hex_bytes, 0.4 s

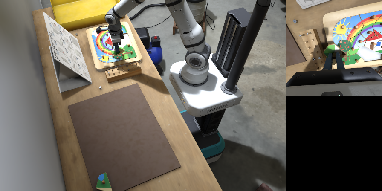R -167 1083 1154, 0 100 0, -20 0 98, 11. Base. Camera 2078, -1 80 60, 100 1 0

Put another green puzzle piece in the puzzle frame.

68FC8A8267F2802647FEE800800800
